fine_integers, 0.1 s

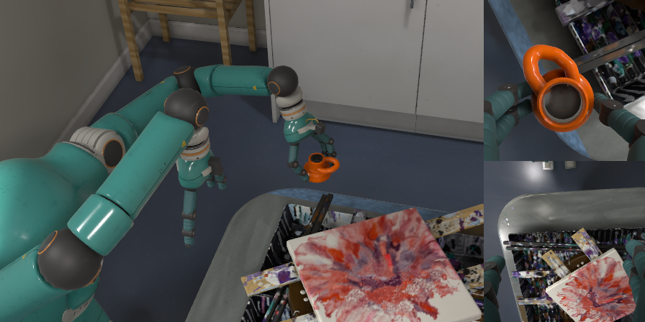R 438 29 376, 0 0 -100, 0 100 0, 126, tips 0 -75 146, 12 74 147, -12 74 147. L 546 437 130, 36 -19 -91, -50 -86 -2, 59, tips 0 37 145, 12 -38 147, -12 -40 147. Camera 872 -807 1339, -28 68 -67, 95 31 -8
43825,2863,37642,-1,31414,1,12610,0,-7487,14559,1151,7361,14675,-1151,7361,14675,54622,43674,13020,28798,-7851,6272,5887,0,3693,14537,1151,-3804,14680,-1152,-4005,14667

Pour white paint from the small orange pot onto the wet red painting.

43844,2850,37632,-2,31417,7,12610,0,-7487,14559,1152,7360,14675,-1151,7360,14675,56813,41100,16512,28270,-9817,6017,4438,0,2016,14220,1151,-2233,14456,-1151,-2731,14545
